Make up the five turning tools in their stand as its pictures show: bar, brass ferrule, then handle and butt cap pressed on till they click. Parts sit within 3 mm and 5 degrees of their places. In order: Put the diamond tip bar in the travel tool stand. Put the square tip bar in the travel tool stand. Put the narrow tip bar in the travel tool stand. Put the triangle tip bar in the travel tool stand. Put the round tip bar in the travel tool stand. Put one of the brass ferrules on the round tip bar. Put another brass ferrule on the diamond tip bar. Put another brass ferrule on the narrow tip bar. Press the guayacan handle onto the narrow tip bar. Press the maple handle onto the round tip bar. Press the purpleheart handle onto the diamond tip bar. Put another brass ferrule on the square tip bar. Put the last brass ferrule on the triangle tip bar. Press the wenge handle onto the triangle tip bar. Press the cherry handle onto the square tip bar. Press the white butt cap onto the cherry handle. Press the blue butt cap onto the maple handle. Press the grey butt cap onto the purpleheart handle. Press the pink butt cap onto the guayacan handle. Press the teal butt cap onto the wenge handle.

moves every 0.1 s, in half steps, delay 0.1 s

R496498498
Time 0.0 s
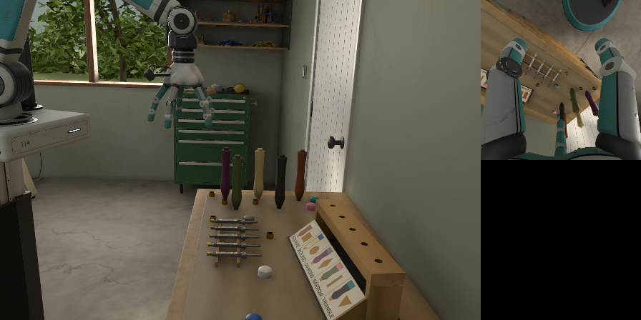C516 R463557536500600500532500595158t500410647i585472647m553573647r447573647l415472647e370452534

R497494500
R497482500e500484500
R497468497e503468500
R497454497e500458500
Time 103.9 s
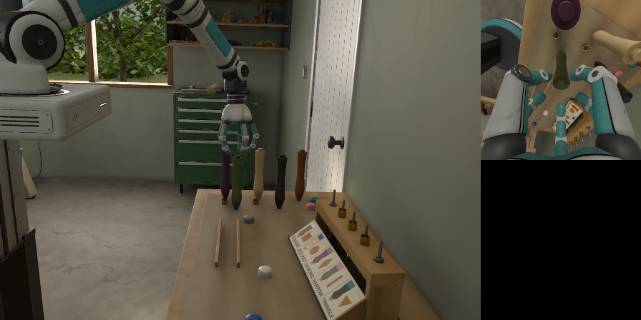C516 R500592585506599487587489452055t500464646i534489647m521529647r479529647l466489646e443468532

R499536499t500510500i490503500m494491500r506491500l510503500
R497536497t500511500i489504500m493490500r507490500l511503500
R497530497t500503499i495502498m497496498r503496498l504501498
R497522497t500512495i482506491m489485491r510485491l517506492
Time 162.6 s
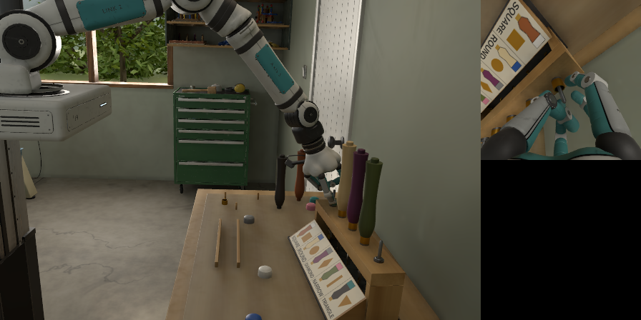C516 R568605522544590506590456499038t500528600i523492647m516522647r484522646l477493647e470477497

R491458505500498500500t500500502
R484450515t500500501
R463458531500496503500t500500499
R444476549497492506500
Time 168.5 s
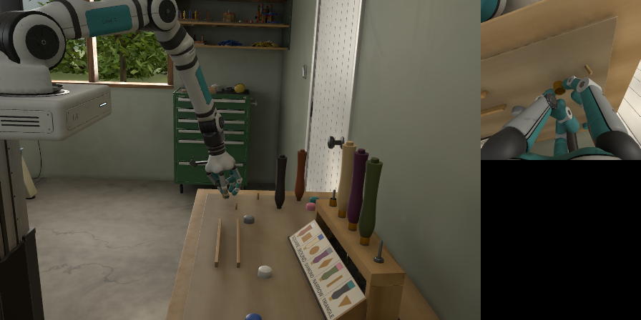C516 R492628591521598505591478536039t500528600i517495648m516522647r484522646l484495648e443483541

R519414412487500509500i492500496l507503496
R522412400487502509500
R525412395490502510500l508501496
R527412393493502507500i492500496l508499496
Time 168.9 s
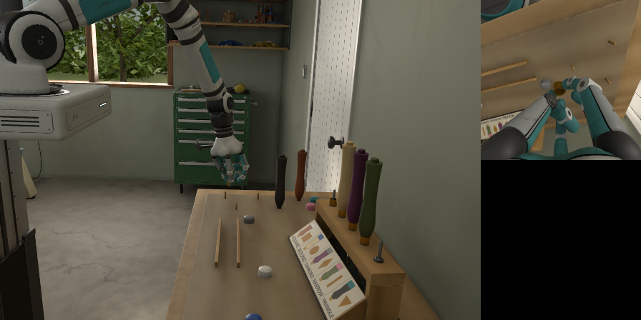C516 R497610571515599498592487537039t500528600i516495648m516522647r484522646l483497647e445466529

R528412395495504507500
R529412396497504506500
R531414395498504504500
R532414397497506503500
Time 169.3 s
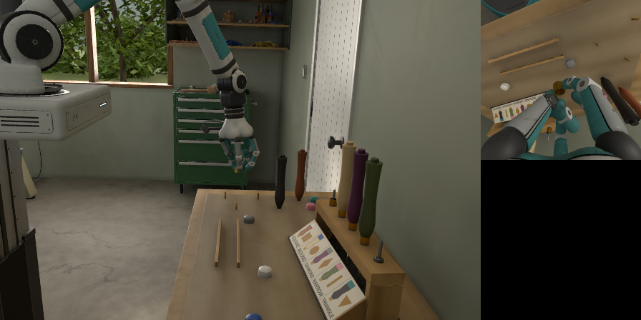C516 R504591549511599496593491535039t500529600i516494647m516522647r484522646l483496647e445450513

R534414398499508501500
R534414398501506499500
R536414398503506497500
R536416398503508497500
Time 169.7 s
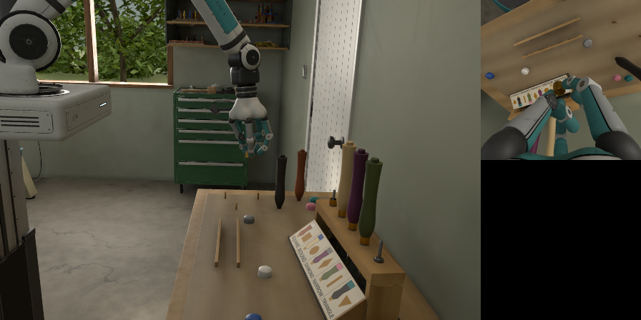C516 R511573527511599497595491530039t500528600i516494647m516522647r484522646l483496647e440439497

R538428400501508499500
R539442401503506500500
R543462403503506500500
R546478403501506501500
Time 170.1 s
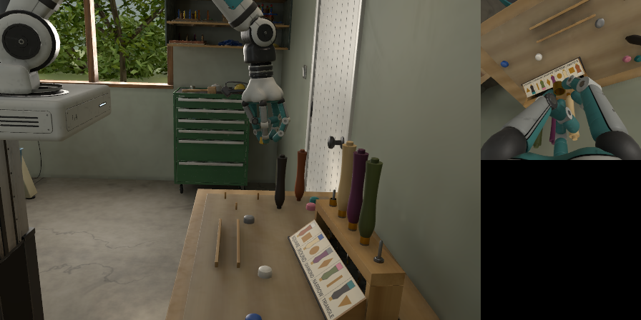C516 R520561506511599499596490525039t500529600i516494647m516522647r484522646l483496647e437434486

R546490403501506504500
R548496404503504503500
R549500406
R552498406503502500500
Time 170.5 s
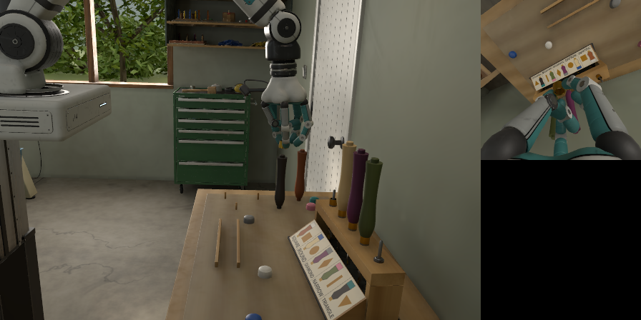C516 R531560486509600500597491522039t500528600i516494647m516522647r484522646l483496647e444437478

R554498409504502499500
R556498410
R561498413502498496500
R565498418503496494500
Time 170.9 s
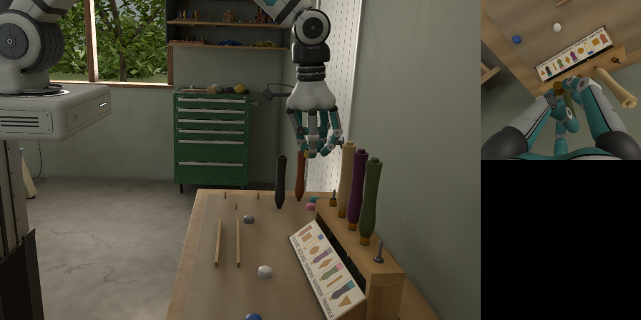C516 R544560467509600503597490521039t500529600i516494647m516522647r484522646l483496647e451444470

R570498422503494492500
R574500426505494490500
R580504437503490489500
R583512448502488487500
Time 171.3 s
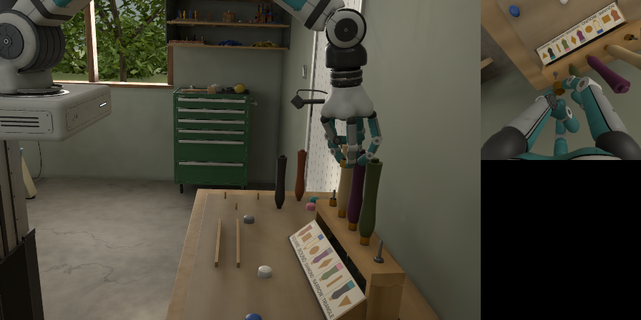C516 R561560452515599507595484526039t500528600i516494647m516522647r484522646l483496647e460455462

R578528466501488486500
R563546480499488487500
R540564493499492490500
R521576499500496494500
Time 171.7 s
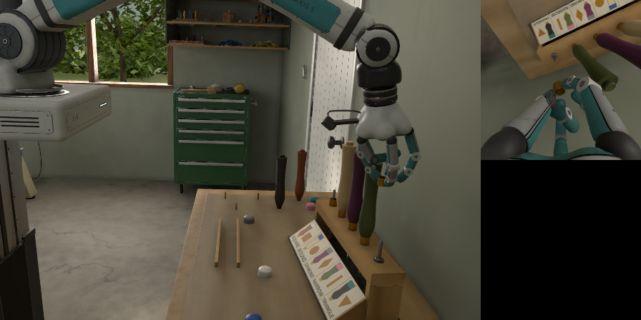C516 R575570447522597508591477534039t500529600i516494647m516522647r484522646l483496647e469469459

R507580502
R500580500
R497572500
R497560500
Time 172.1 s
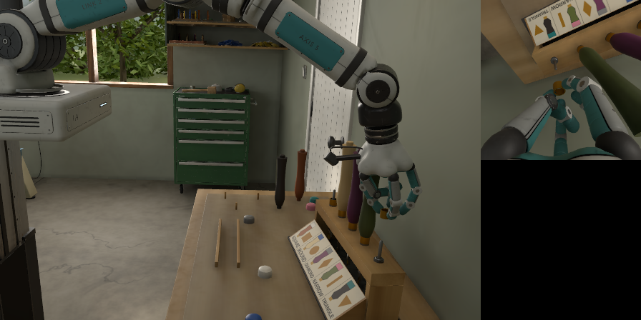C516 R577587447522597509591476534039t500528600i516494647m516522647r484522646l483496647e473479458

R497540500
R496524501
R497508500
hold
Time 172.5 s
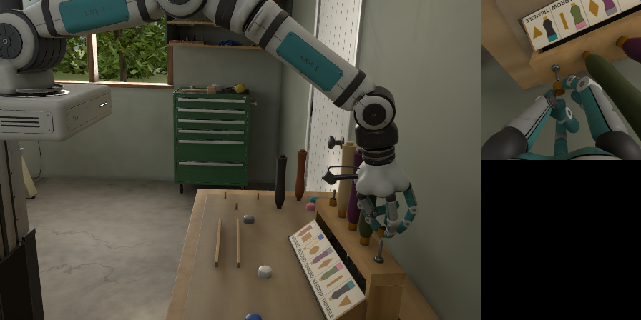C516 R577594447523597509591476534039t500529600i516494647m516522647r484522646l483496647e474483458

hold
hold
R497498500
hold
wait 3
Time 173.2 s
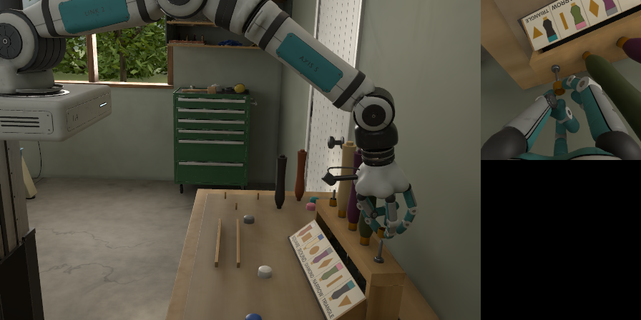C516 R577594447523597509591476534039t500529600i516494647m516522647r484522646l483496647e474483458

hold
R497498500
hold
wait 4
R497504500500500503500
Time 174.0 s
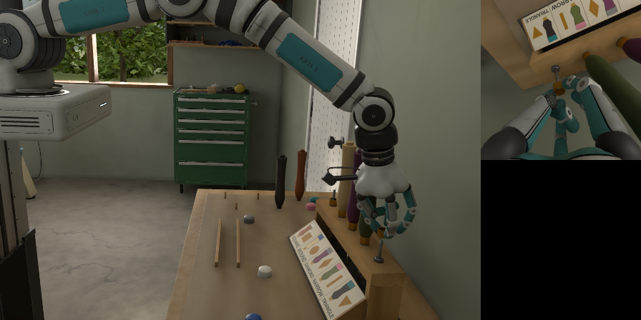C516 R577594447523597509591476534039t500529600i516494647m516522647r484522646l483496647e474483458

R499510499501500504500
R500518500501500504500
R499522499
R497530500
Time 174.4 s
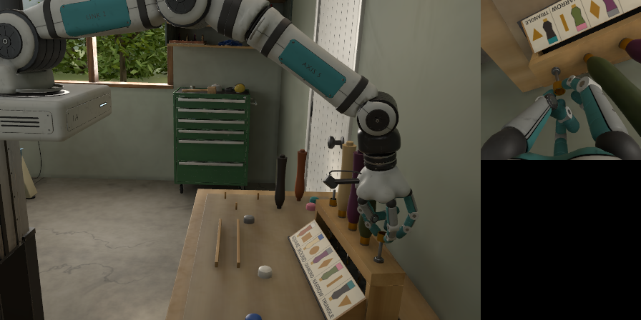C516 R577598447520598509591478534039t500528600i516494647m516522647r484522646l483496647e475488458

R499530499500500500500
R497532500
R497526500
R497518500
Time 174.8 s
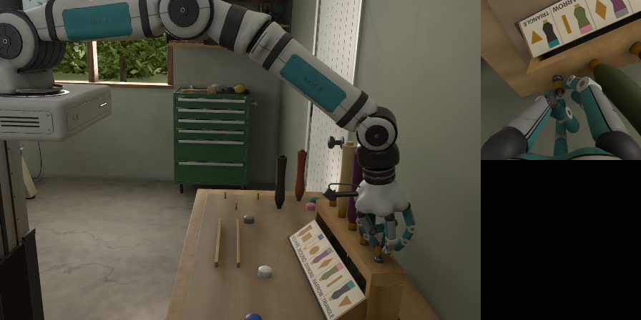C516 R577605447519598509592479534039t500529600i516494647m516522647r484522646l483496647e477493457

R497508500
R496504498
hold
R497498500
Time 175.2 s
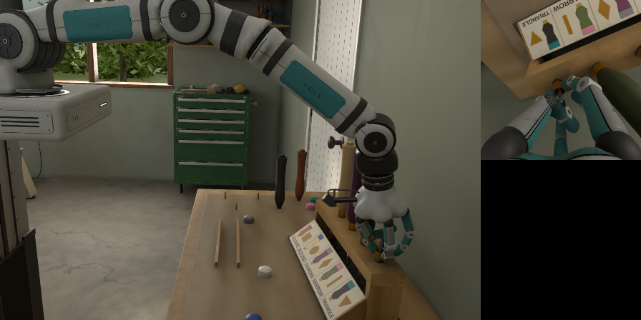C516 R577606447520598509591478534039t500529600i516494647m516522647r484522646l483496647e477494457

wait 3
Ri503499500l497499500
hold
Ri503499500l497499500
Ri503499500l497499500
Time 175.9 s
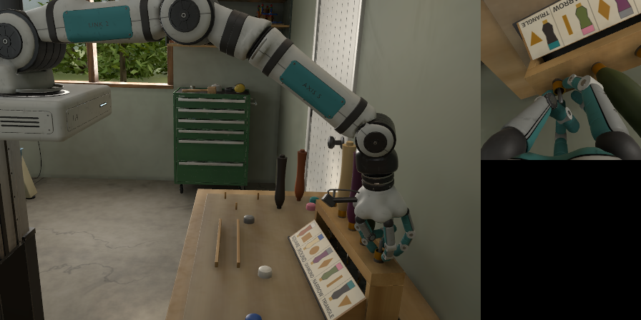C516 R577606447520598509591478534039t500528600i519493647m516522647r484522646l481495647e477494457

Ri503499500l497498500
Ri503499500l497498500
Ri503499500
Ri502500499
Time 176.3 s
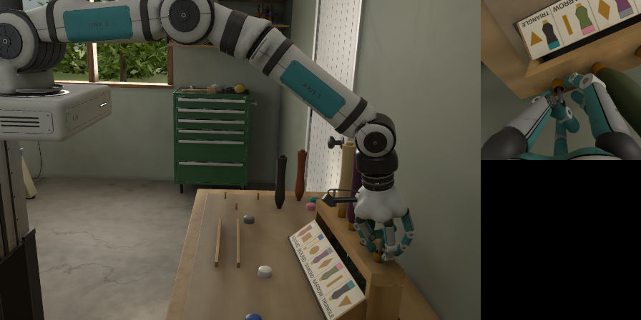C516 R577606447520598509591478534039t500529600i522492647m516522647r484522646l478493647e477494457

hold
hold
R497486500
R497472500
R499452499t500500502
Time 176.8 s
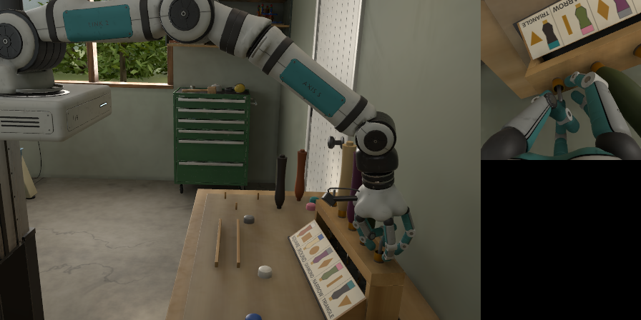C516 R577604447520598509591478534039t500529600i523493646m516522647r484522646l477493647e476492458

R499438499t500500501
R496444498t500500499
R496464498t500500499
R497482500
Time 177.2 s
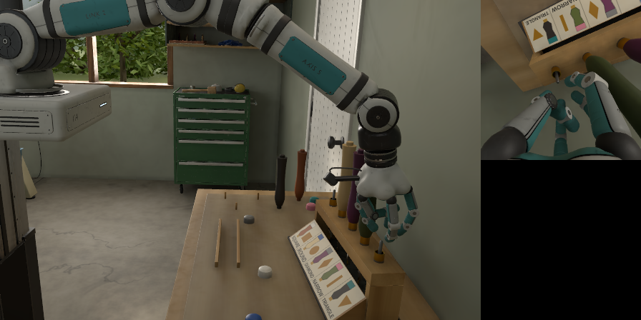C516 R577593447520598509591478534039t500529600i523493646m516522647r484522646l477493647e475485458

hold
hold
Rt500500501
R499496499t500488520i497501500m496495500r504495500l503501499
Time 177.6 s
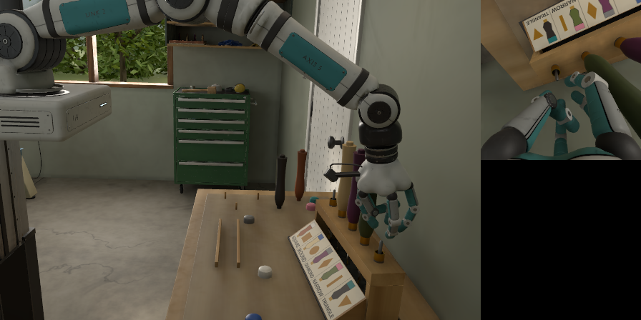C516 R577593447520598509591478534039t500528600i523493646m516522647r484522646l477493647e475485458

R499488499t500455543i500500501m498498500r502498500l500500499
R497478500t500453540i504499500m501501500r499501500l496498499
R497460500t500455525i508498500m504506500r496506500l492497500
R497442500t500473508i510497500m506508500r494508500l490496500
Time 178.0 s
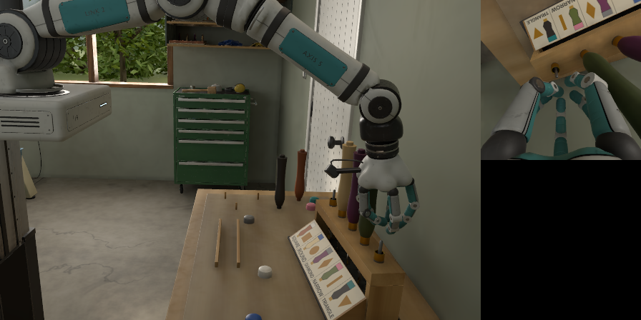C516 R577588447520598509591478534031t500482644i525492647m515521647r485521646l475492646e474482458

R497424500t500482502i510497500m506509500r494509500l490497500
R496416498t500490501l493498500
R497412500
R497412503i502499500
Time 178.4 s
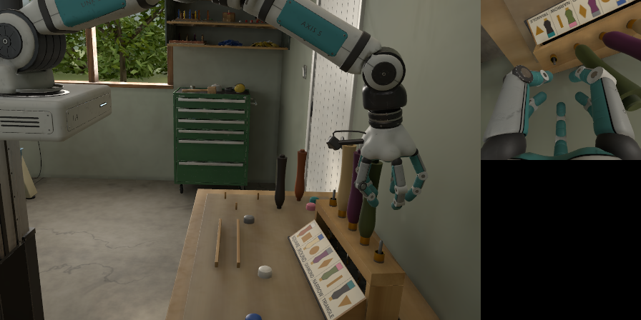C516 R577571447520598509591478534056t500464647i534489647m521530647r479530646l466489646e470473459

R494410517500498503500t500499500
R489412535501498504500
R482420560500498506500
R476430580498498507500
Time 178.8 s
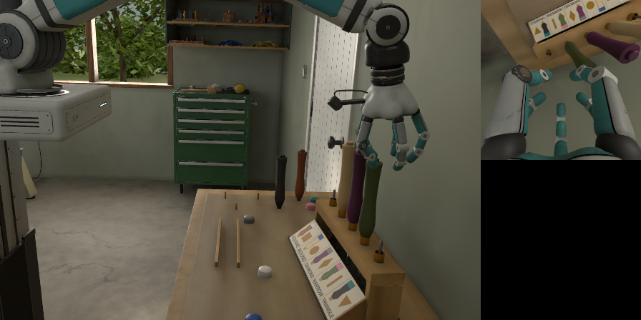C516 R575553455517598509592480535058t500463647i535489647m521530647r479530647l465489646e466463463

R471448595498498507500
R472466602498498507500
R471486604498496507500
R471496604498496507500
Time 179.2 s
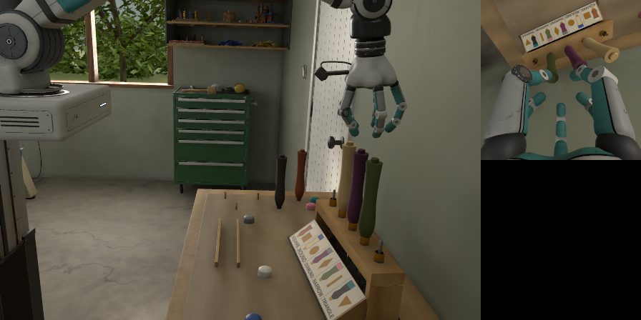C516 R569546476512599508592486537058t500463647i535489647m521530647r479530647l465489646e463456472

R469498605497496506500
R469498605497496506500
R469496602497496503500
R469498602497496503500
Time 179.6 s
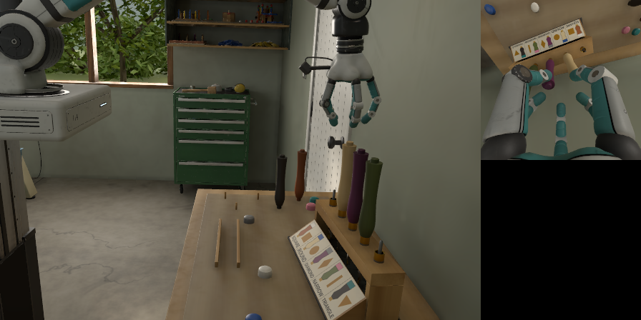C516 R563546499509599505591490540058t500463647i535489647m521530647r479530647l465489646e460454482

R469498602497494503500
R469498602499494501500
R469498602499494499500
R469498602497496497500
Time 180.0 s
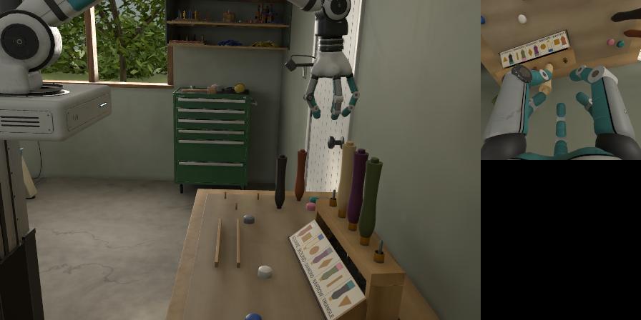C516 R557546522508600503589491544058t500463647i535489647m521530647r479530647l465489646e457453492

R468502603496496498500
R468510603497496500500
R469528602497494500500
R472544602497494500500
